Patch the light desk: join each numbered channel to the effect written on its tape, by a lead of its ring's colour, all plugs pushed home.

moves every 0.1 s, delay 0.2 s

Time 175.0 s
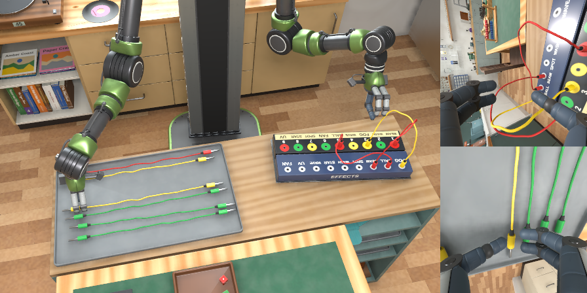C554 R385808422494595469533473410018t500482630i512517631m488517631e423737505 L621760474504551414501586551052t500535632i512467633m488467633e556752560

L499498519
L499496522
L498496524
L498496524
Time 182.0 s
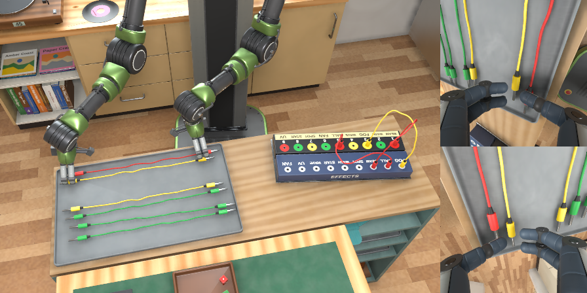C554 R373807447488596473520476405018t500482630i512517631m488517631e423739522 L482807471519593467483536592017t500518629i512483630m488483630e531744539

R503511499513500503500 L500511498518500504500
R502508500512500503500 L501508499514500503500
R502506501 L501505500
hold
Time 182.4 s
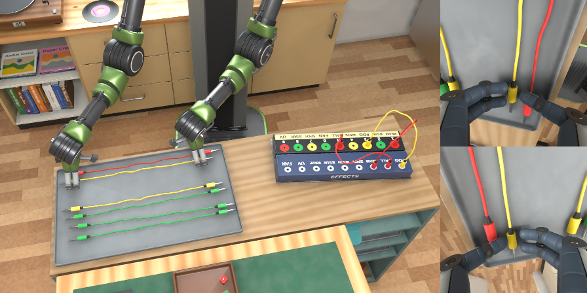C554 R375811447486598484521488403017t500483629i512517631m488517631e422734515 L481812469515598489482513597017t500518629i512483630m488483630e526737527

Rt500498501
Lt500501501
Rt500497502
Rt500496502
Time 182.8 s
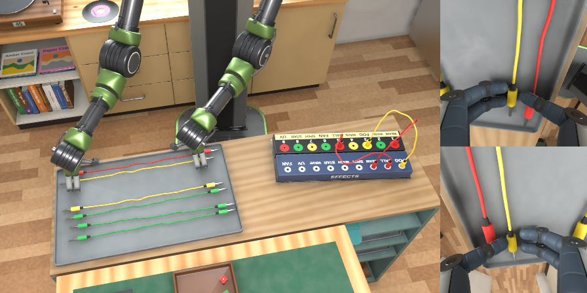C554 R375813446484598491521495402016t500484628i512517631m488517631e421730510 L481813469513599497482505598017t500517629i512483630m488483630e524734523

hold
Lt500502501
Rt500496503
Rt500501502i500495500m500495500 Lt500497501i500504501m500504501
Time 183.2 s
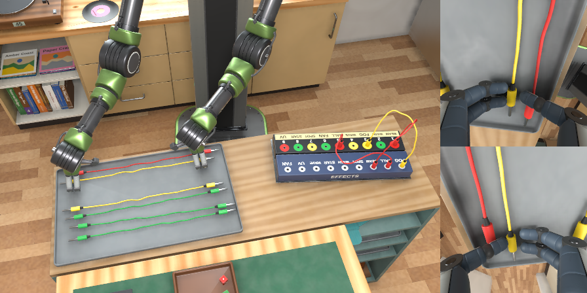C554 R375813446484598492521495402017t500483628i512517631m488517631e421730510 L481813469513599497482505598017t500517629i512483630m488483630e524734523

Rt500503501 Lt500496501
Rt500499501i500494500m500494500 L500500501t500495500i500505500m500505500
Ri500494499m500494499 L500501500500500500500t500495500i500505500m500505500
R501502502i500494500m500494500 Lt500497500i500505500m500505500
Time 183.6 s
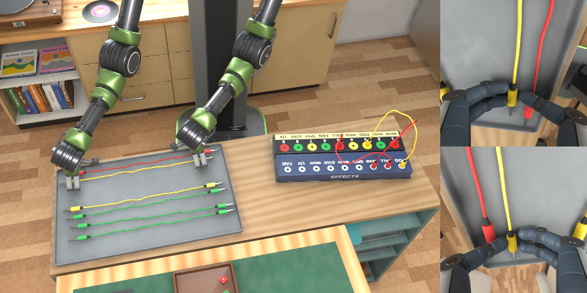C554 R375813446484598492521495402012t500485629i512514631m488514631e421730510 L481813470513599497482505598014t500516630i512485631m488485631e524734523

Ri500494500m500495500 L500502500t500496497i500503498m500503498
R501503502i500495500m500501500 L501503500t500487491i500509494m500509494
Rt500504498i500497498m500497498 Lt500480484i500514490m500514490
Rt500513493i500492494m500491494 Lt500480484i500515490m500516490
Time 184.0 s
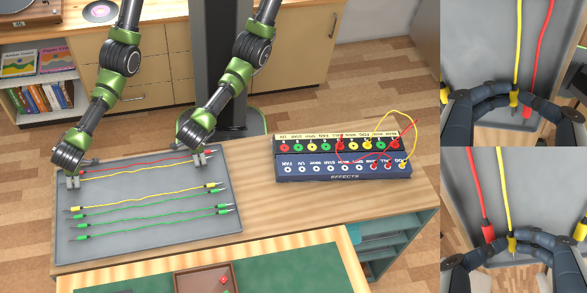C554 R375813446484598491521495402008t500484629i512508631m488509631e421730509 L481813469513599497482505598008t500514630i512489631m488489631e524734523

Rt500519486i500486489m500484490 Lt500481486i500516490
Rt500520486i500484488m500483489
Rt500517488i500482487m500481487 Lt500483489
Ri500483488m500482488
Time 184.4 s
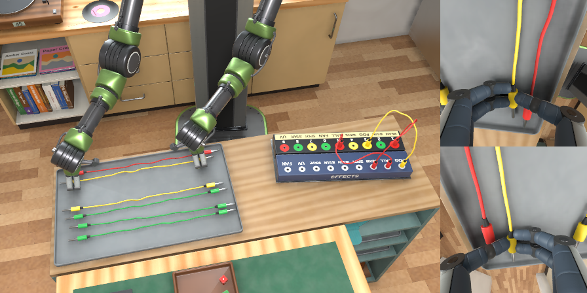C554 R375813446484598491521495402004t500488626i512508631m488509631e421730509 L481814469513599497482505598004t500510625i512489630m488489630e524734522

hold
hold
R502497503499500500500 L500497501497500499500
R503493503497500499500 L499493501493500499500
R505486502494500497500 L498487501487500499500
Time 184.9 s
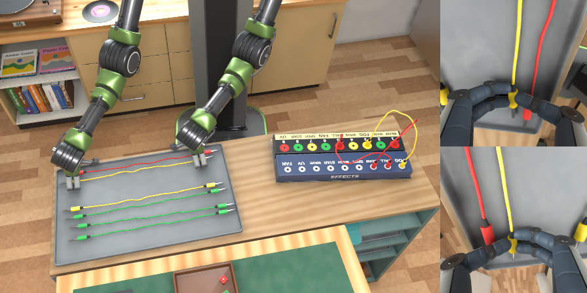C554 R375813446484598491521495402004t500488625i512508631m488509631e421730510 L481814469513599497482505598004t500510625i512489630m488489630e524734522

R509478498490501495500t500514491i500485490m500484490 L498480499483500501500
R518475490486504490500t500511494i500488492m500486492 L500476494484499507500
R528474481482507484500 L502474486488498515500
R539475471480509477500 L507474478493497524500
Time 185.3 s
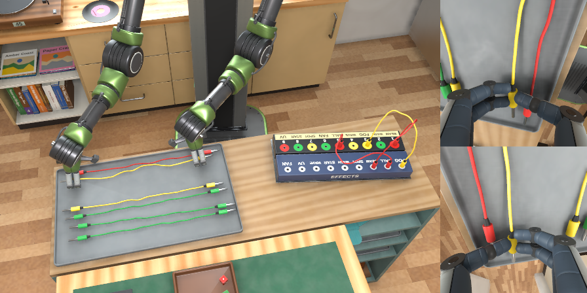C554 R377809446487598485520488403004t500488625i512508631m488509631e422734514 L480810469513598485482518597004t500509625i512489630m488489630e526738528

R547477465479511471500 L510474473497497532500
R553477464479513468500t500513493i500487491m500486491 L515472472498496536500
R556476468480514465500t500515491i500485490m500484490 L519468473497496538500
R558475475481515464500t500516489i500484488m500483488 L523465476495495538500
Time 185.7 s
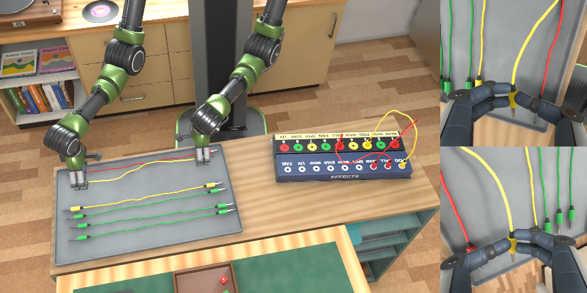C554 R388803437507594466505465406004t500488626i512508631m488509631e423736518 L481802462490597477474520595004t500509625i512489630m488489630e534742533

R559474483483515463500t500517488i500483487m500482487 L526461477492493538500
R561474492485515462500 L529460479490492537500
R563473499486515461500 L532458481488491536500
R565472507488514460500 L534457483485489535500
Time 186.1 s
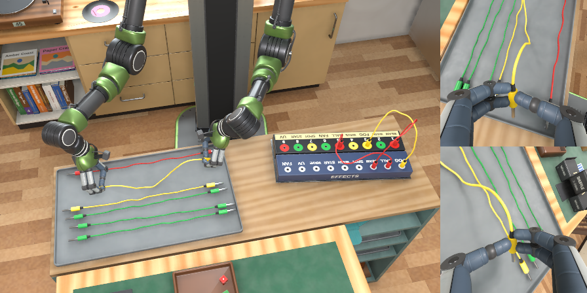C554 R406795429532578446475451416004t500488626i512508631m488509631e423738521 L487792454455584471463512592004t500509625i512489630m488489630e544745536

R566471514489514460500 L535456484483488534500
R568470521491513459500 L536456486481486533500
R568470525492512459500 L536456486480485532500
R567471528493510459500 L536456488479484530500
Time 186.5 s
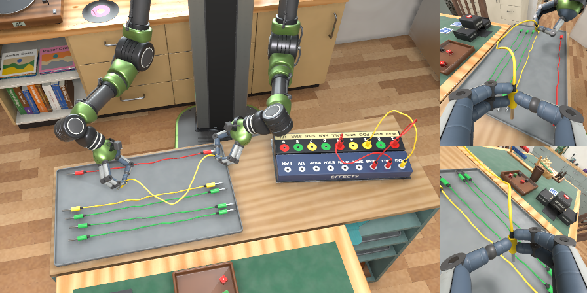C554 R426786430549553431444458428004t500488626i512508631m488509631e428744531 L496778448432557454449509586003t500509626i512490630m488488631e552749543

R563473528494509461500 L534458488480484527500
R552478525496507467500 L529465491483486521500
R540483520497505475500 L522474493487489516500
R524490513 L514484496492493510500
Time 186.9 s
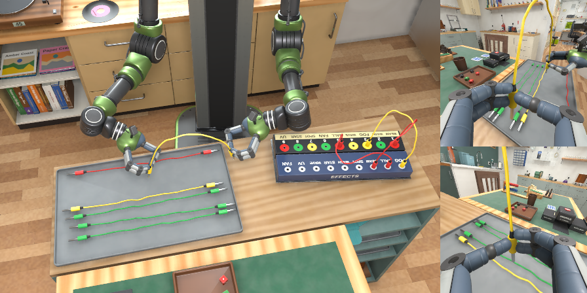C554 R447777437557526422424481438004t500488626i512508631m488509631e436750546 L507764443429523434434507574003t500509626i512490630m488488631e556751553

R513495507499501492500t500516489i500484488m500482488
Rt500513493i500486491m500485491 L503496500498498502500
Rt500512493i500487491m500486491
hold
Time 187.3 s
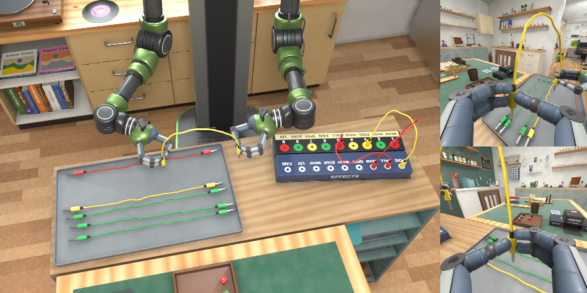C554 R454774441558515420420493441004t500488626i512508631m488509631e441751554 L511759442432509427427506568003t500509626i512490630m488488631e556751556

hold
hold
L500500501
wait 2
L500500501
R500499501
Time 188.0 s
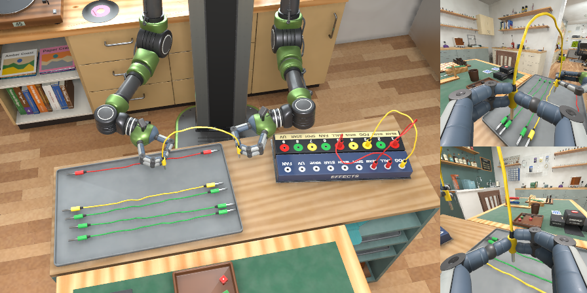C554 R455774441558514420420494441004t500488626i512508631m488509631e441751554 L511759442433509427427506568003t500509626i512490630m488488631e556751557

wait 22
B500500502
B500500510
B500500521
B500500533
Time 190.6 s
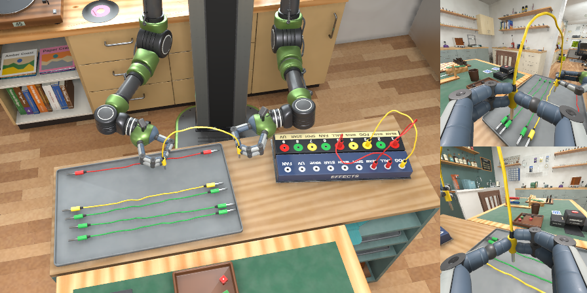C554 R455774441559514420420494440004t500488626i512508631m488509631e441751554 L512759442433509426427506568003t500509626i512490630m488488631e556751557

B500500543
B500500553
B500500561
B500500569
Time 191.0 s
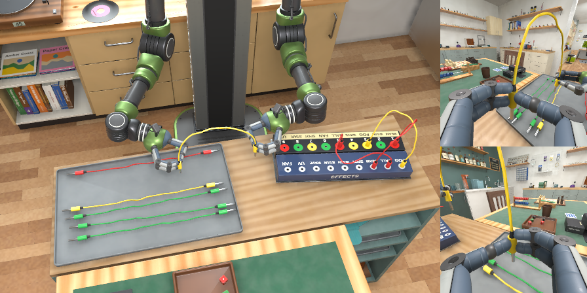C554 R470774437566514427426494432004t500488626i512508631m488509631e444751549 L526759444441509420420506560003t500509626i512490630m488488631e559751562

B500500575
B500500579
B500500582
B500500584
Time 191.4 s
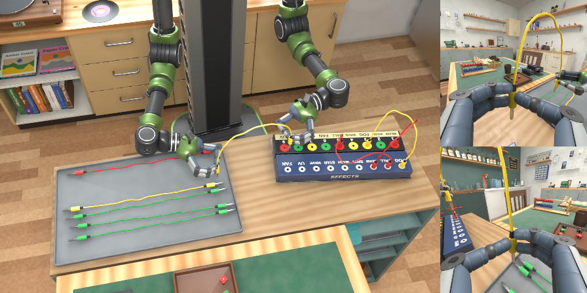C554 R501774434580514441441494419004t500488626i512508631m488509631e452751539 L554759452458509410410506543003t500509626i512490630m488488631e562751574

B500500584
L499499501 B500500582
B500500578
B500500574
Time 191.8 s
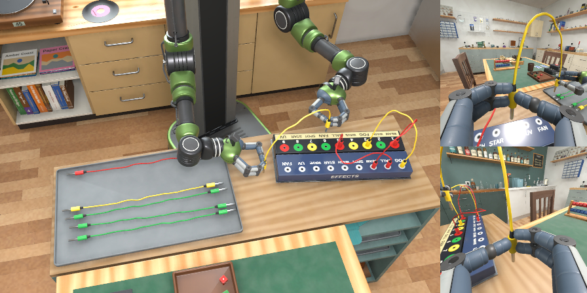C554 R537774439591514462462494408004t500488626i512508631m488509631e465751529 L585759469481509402402506520003t500509626i512490630m488488631e564751589

B500500567
B500500559
B500500550
B500500541
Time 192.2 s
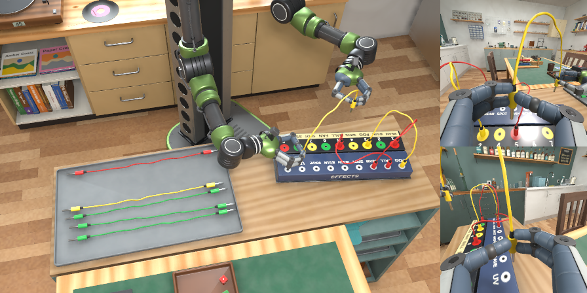C554 R566774449597514481482494402004t500488626i512508631m488509631e478751523 L607759488501509400400506500003t500509626i512490630m488488631e562751602

B500500530
B500500518
hold
hold
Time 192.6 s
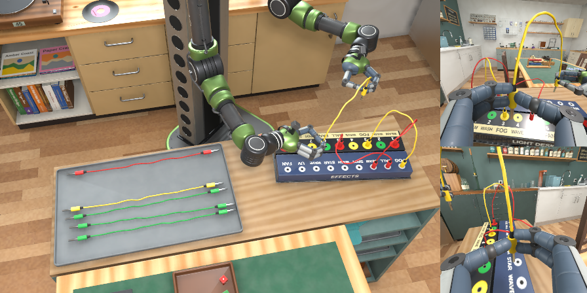C554 R581773458599514492493494400004t500488626i512508631m488509631e486751521 L617759501512509401401506489003t500509626i512490630m488488631e559751610

hold
hold
hold
hold
hold
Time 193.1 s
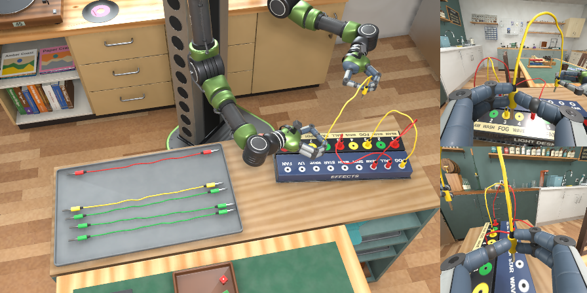C554 R581774458599514492493494400004t500488626i512508631m488509631e486751521 L617759501512509401401506488003t500509626i512490630m488488631e559751610

hold
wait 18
R500506500 L501500501
R502513500500500501500 L503501501
R506525499499500502500 L508503501
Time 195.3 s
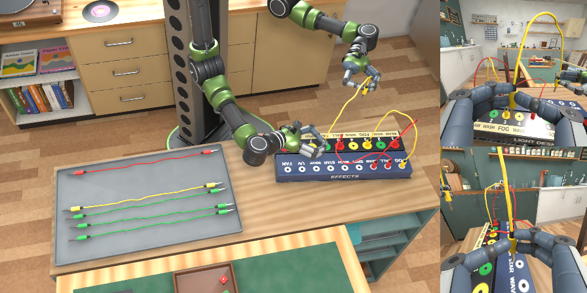C554 R581774458599514492493494400004t500488626i512508631m488509631e486751521 L617759501512509401401506488003t500509626i512490630m488488631e559751610

R512533498499500503500 L512505500
R520534497 L515506500500500501500
R528529497 L516508500
R535520497t500514492i500486490m500485490 L517508500
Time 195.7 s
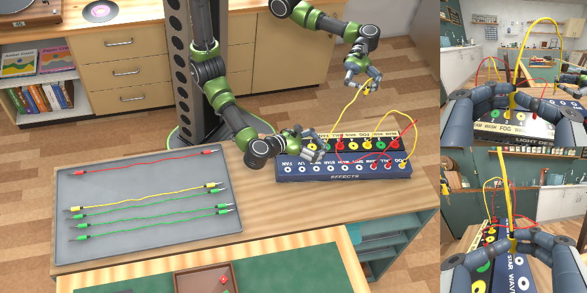C554 R583779457599515492493493400004t500488626i512508631m488509631e488751519 L619759501512509401401506488003t500509626i512490630m488488631e560751610

R539512497t500516490i500484489m500483489 L518508501
R542506497t500517488i500482487m500481487 L518508501499500501500
R544502498 L518507501
R544500498t500514491i500485490m500484490 L517507500
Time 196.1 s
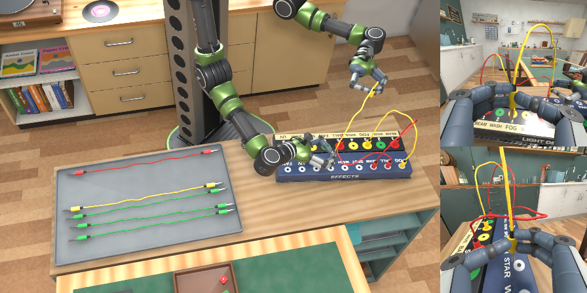C554 R593787456598516492494493400004t500488626i512508631m488509631e493749512 L625762501512509401401505488003t500509626i512490630m488488631e564750607

R542499498t500512493i500487491m500486491 L516506500
R537498498 L513505500
R532498498 L509504501
R524498499 L505502501
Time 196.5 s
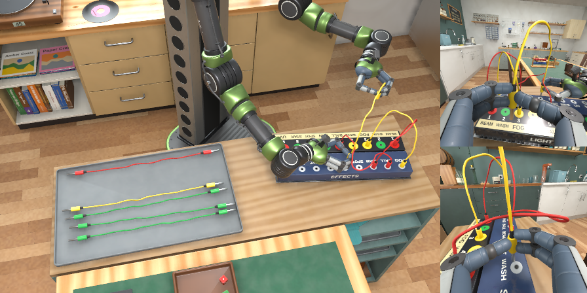C554 R606788455598517492494493400004t500488626i512508631m488509631e501747506 L630765501512508401401504488003t500509626i512490630m488488631e569749605

R516498500
hold
hold
hold
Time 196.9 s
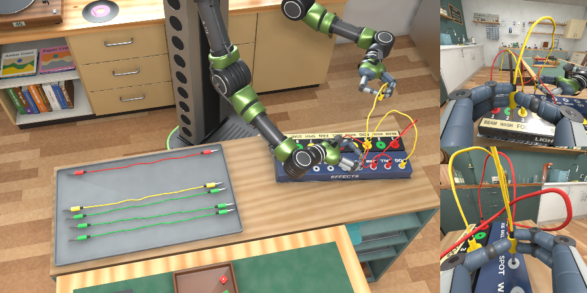C554 R615788454598517492493493400004t500488626i512508631m488509631e506744502 L633766501512508401401504488003t500509626i512490630m488488631e571749604

R500499500
hold
hold
hold
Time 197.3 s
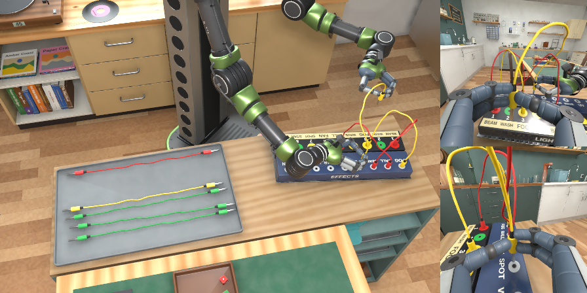C554 R616788455598517492493493400004t500488626i512508631m488509631e507743501 L633766501512508401401504488003t500509626i512490630m488488631e571749604

hold
hold
hold
hold
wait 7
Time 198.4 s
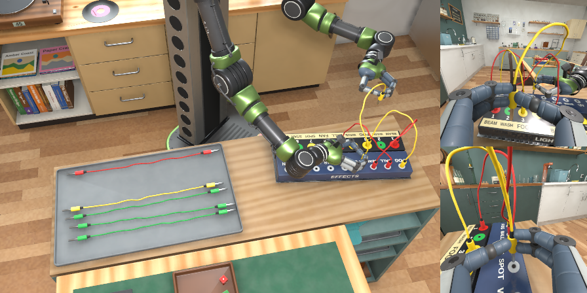C554 R616788454598517492493493400004t500488626i512508631m488509631e507743501 L633766501512508401401504488003t500509626i512490630m488488631e571749604

hold
hold
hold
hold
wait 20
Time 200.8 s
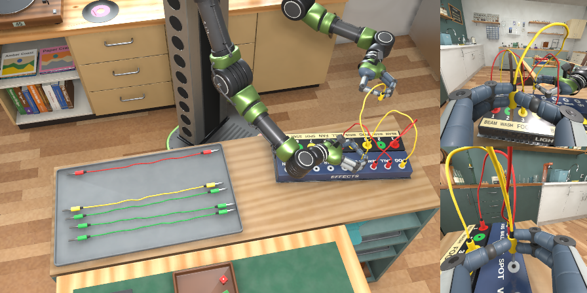C554 R616788454598517492493493400004t500488626i512508631m488509631e507743501 L633766501512508401401504488003t500509626i512490630m488488631e571749604

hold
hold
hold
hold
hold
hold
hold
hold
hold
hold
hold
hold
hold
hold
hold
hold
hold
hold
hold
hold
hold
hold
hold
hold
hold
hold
Lt500483487m500517489
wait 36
R499500501
R499502501
R498505501
R498507500500500501500
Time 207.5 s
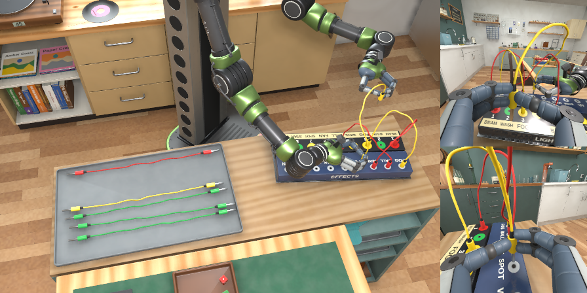C554 R616788454598517492493493400004t500488626i512508631m488509631e507743501 L633766501512508401401504488003t500509626i512490630m488488631e571749604

R498508500
R499508500
R499506501
R499505501
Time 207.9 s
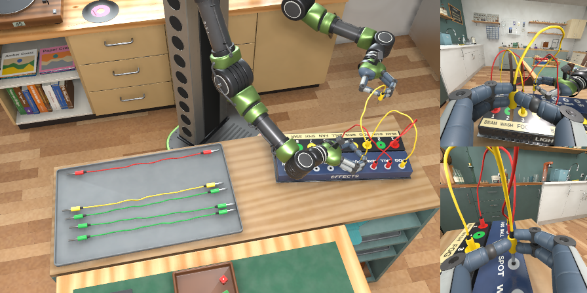C554 R616790454598517492494493400004t500488626i512508631m488509631e508743500 L633766501512508401401504488003t500509626i512490630m488488631e571749604

hold
hold
hold
hold
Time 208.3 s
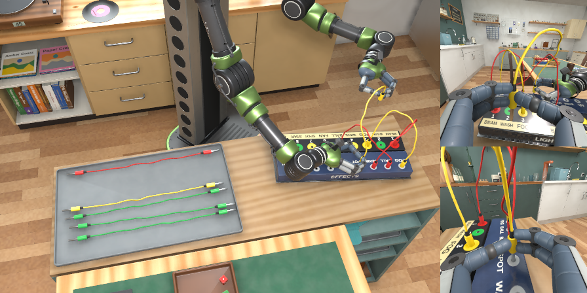C554 R616792454598518492494493400004t500488626i512508631m488509631e508742500 L633766501512508401401504488003t500509626i512490630m488488631e571749604

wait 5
R499501501
R499503501
R499507501
R499510501
R499512501
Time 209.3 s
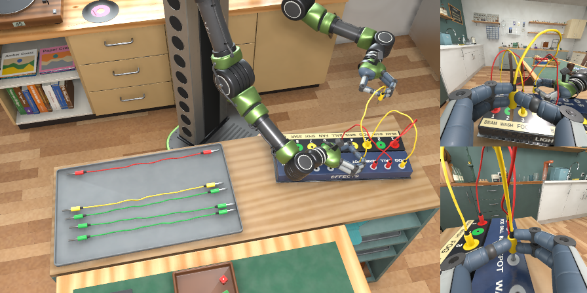C554 R616792454598518492494493400004t500488626i512508631m488509631e509742499 L633766501512508401401504488003t500509626i512490630m488488631e571749604

R499514501i500486491m500485491
R499517501t500515490i500485489m500484489
R499516501t500516489i500483488m500482488
R498516502t500517488i500482487m500482487
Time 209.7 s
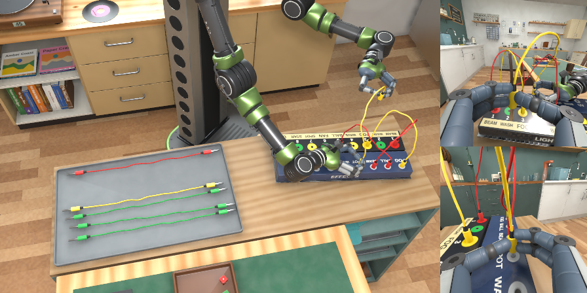C554 R615795454598517492494493400004t500488626i512508631m488509632e510741497 L633766501512508401401504488003t500509626i512490630m488488631e571749604

R497517503
Rm500481487
R498508502
hold
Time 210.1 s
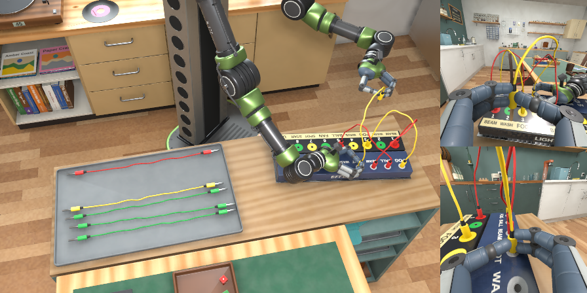C554 R616798454598517492494493400003t500488626i512508631m488509632e513739494 L633766501512508401401504488003t500509626i512490630m488488631e571749604

hold
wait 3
R498504502t500513492i500486491m500485491
R498501502t500505497i500495497m500495497
R499499502t500499500i500501500m500501500
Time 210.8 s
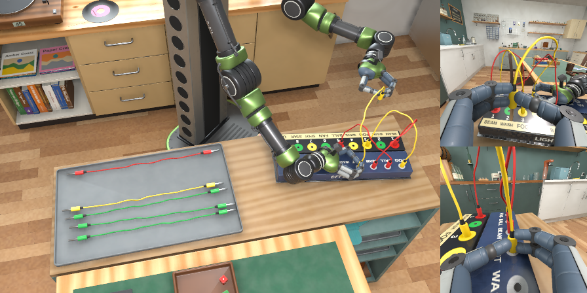C554 R616799454598517493494493400003t500488626i512508631m488509632e514738494 L633766501512508401401504488003t500509626i512490630m488488631e571749604

R499497502t500498500i500502500m500502500
Rt500496500i500503500m500504500
R499497501t500496500i500504500m500504500
R495497501t500491502i500510499m500510499
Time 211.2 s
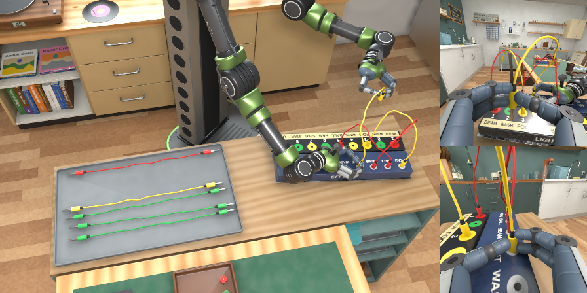C554 R616799454598518492494493400006t500487626i512510632m488511632e512739495 L633766501512508401401504488003t500509626i512490630m488488631e571749604

R490497502t500494503m500507499
R480496502t500497503i500506499
R470494503i500502500 L498499500
R459491504 L492500499i500516489m500517490
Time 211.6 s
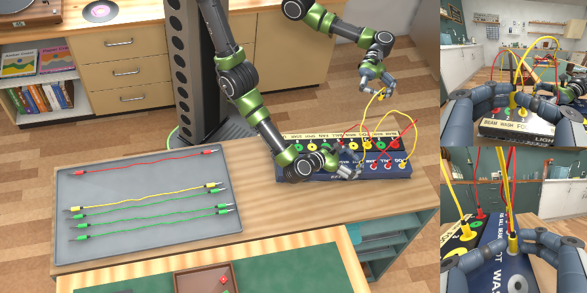C554 R615798454598518492494493400021t500480627i512517631m488518631e511740496 L633766501512508401401504488003t500509626i512490630m488488631e571749604

R450488505 L483502497
R442485506 L466505495
R437483506500501499500 L451507492
R434482506500503499500 L439508490
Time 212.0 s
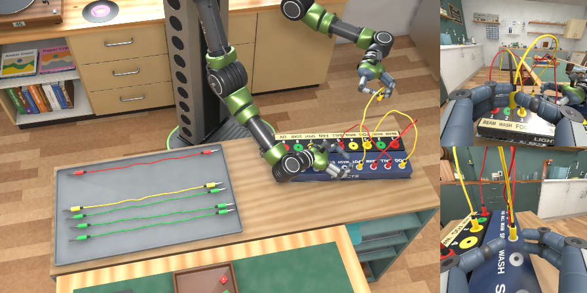C554 R604796455598518492494493400023t500480629i512520631m488519631e502746504 L631766500512508401401504488003t500509626i512490630m488488631e570749604

R433480507500505499500 L431509489
R433478507500508500500 L428510488
R433477508500511500500 L426511488
R432476508500513500500 L428512486
